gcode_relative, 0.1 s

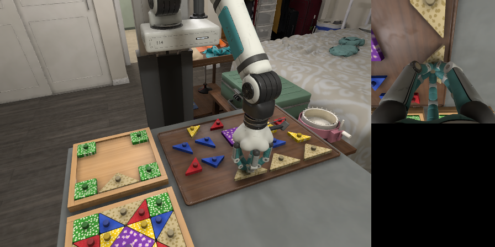R 701 106 43, 0 0 -100, 64 -77 0, 10, tips 0 -13 147, 12 -4 147, 7 10 147, -8 10 147, -13 -4 146. Base. Camera 1124 -172 537, -80 18 -58, 25 97 -4

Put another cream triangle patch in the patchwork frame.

G91 G1 X-0.9 Y-2.2 Z12.4 A0.0 B0.0 C1.0 S0.0
